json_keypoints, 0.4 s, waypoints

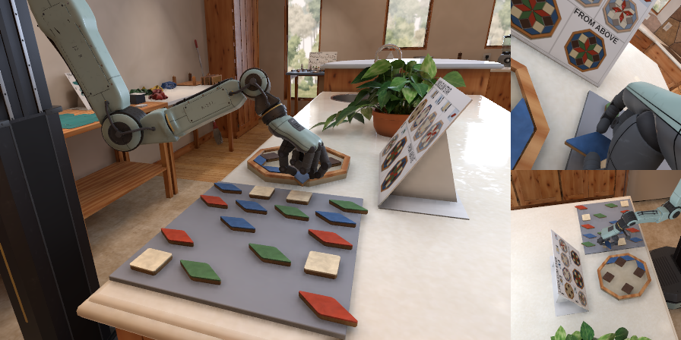R 643 76 968, -1 0 -100, 95 -31 -1, 19, tips 22 30 129, 23 82 131, 8 54 76, -13 51 67. Base. Camera 692 -722 1297, -20 91 -36, 98 20 -3
{"arm": {"points": [643.4, 76.0, 1087.6, 623.9, 81.8, 967.8, 661.1, 69.6, 967.5], "thumb": [22.2, 29.6, 129.2], "index": [22.8, 81.5, 130.6], "middle": [7.9, 54.3, 76.0], "ring": [-13.4, 50.9, 67.3]}, "base": [0.0, 0.0, 0.000]}

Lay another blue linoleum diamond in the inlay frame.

{"arm": {"points": [703.7, 196.0, 1085.7, 694.8, 204.1, 965.8, 712.7, 188.6, 965.7], "thumb": [22.3, 35.2, 127.0], "index": [23.8, 74.9, 128.4], "middle": [7.9, 53.9, 76.2], "ring": [-13.4, 51.0, 67.2]}}
